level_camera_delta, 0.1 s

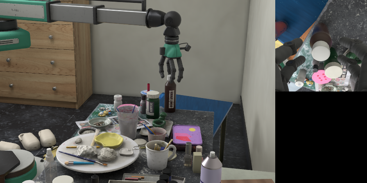R 144 488 1614, 0 100 0, 40 0 -92, 63, tips 18 -39 147, 18 39 147, -18 39 147, -18 -39 146. Camera 1247, 0 32 95, 100 0 0

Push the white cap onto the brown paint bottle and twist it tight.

R500512500500500500501t500499500i500499500m500500500r500500500
